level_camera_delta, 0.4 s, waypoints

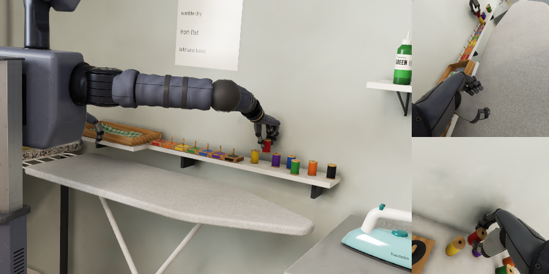R 247 351 1772, 20 96 19, 68 -27 68, 24, tips 15 26 124, 23 65 125, 6 66 125, -10 42 56, -22 41 51. L -439 420 1912, 9 100 2, -99 9 -13, 44, tips 15 -17 124, 21 -77 126, 4 -76 126, -13 -78 122, -28 -79 109. Base. Camera 1403, 1 19 98, 100 -7 0

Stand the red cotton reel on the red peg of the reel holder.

R485471500500500500485t501514497i499494498m501494498r500500500l501500500 L500501500500500500501t500500500i500500500m500500500r500500500l500500500 B500500500
